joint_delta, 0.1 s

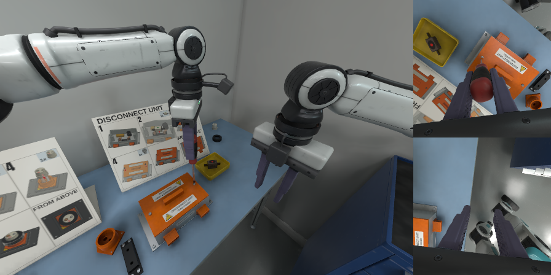R joints 99 52 -77 124 106 -103 132, 350 -201 1028, 0 0 -100, -85 -53 0, 42. L joints 114 5 -95 71 113 -96 -38, 474 -12 1075, 1 2 -100, -97 24 0, 29. Torso joints 353. Base. Camera 158 -13 1340, 82 -12 -57, -14 -99 0

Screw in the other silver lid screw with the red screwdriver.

R497501499502497502500500 L517495468493531517777471 T502 B500500500
